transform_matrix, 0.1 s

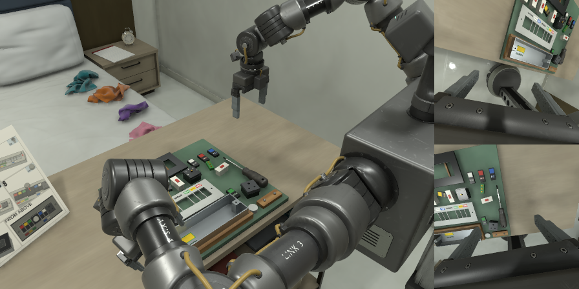R 527 -20 251, 0 0 -100, 0 -100 0, 110. L 336 484 210, 17 -40 -90, -1 -91 40, 110. Base. Camera -124 779 848, 57 -58 -59, -71 -70 0
right matrix: 1.000 0.000 0.000 0.527 0.000 -1.000 0.000 -0.020 0.000 0.000 -1.000 0.251; gripper: 0.110
left matrix: 0.985 -0.009 0.173 0.336 0.062 -0.915 -0.399 0.484 0.162 0.404 -0.900 0.210; gripper: 0.110
base: 0.000 0.000 0.000

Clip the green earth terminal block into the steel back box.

right matrix: 1.000 0.000 0.000 0.527 0.000 -1.000 -0.001 -0.020 0.000 0.001 -1.000 0.250
left matrix: 0.980 -0.125 0.154 0.346 -0.039 -0.881 -0.472 0.457 0.195 0.456 -0.868 0.181
